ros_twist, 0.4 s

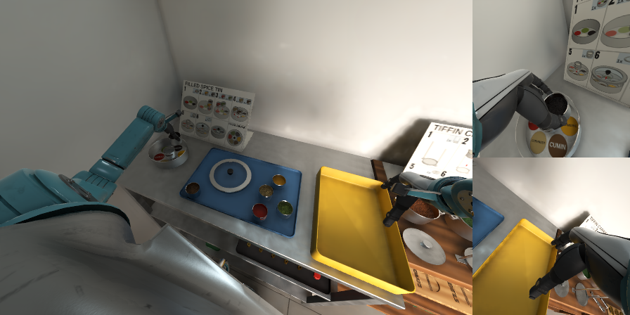R 488 -179 224, 0 0 -100, 100 0 0, 96, tips 15 -12 123, 21 106 124, 4 106 125. L 451 623 124, 33 -9 -94, -26 -96 0, 35, tips 16 -11 125, 15 -79 125, 6 -45 63. Base. Head 33 46. Camera 109 44 600, 58 38 -72, 54 -84 0

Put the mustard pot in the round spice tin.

right_twist: {linear: {x: 0.000, y: 0.000, z: 0.000}, angular: {x: 0.00, y: 0.00, z: 0.00}}
right_gripper: {position: 0.096}
right_thumb: {thumb_x: 0.000, thumb_y: 0.000, thumb_z: 0.000}
right_index: {index_x: 0.000, index_y: 0.000, index_z: 0.000}
right_middle: {middle_x: 0.000, middle_y: 0.000, middle_z: 0.000}
left_twist: {linear: {x: 0.029, y: 0.076, z: -0.016}, angular: {x: 0.00, y: 0.01, z: 0.73}}
left_gripper: {position: 0.020}
left_thumb: {thumb_x: 0.000, thumb_y: 0.000, thumb_z: 0.000}
left_index: {index_x: 0.000, index_y: 0.000, index_z: 0.000}
left_middle: {middle_x: 0.000, middle_y: 0.000, middle_z: 0.000}
cmd_vel: {linear: {x: 0.000, y: 0.000}, angular: {z: 0.000}}
head: {pan: 0.00, tilt: 0.00}
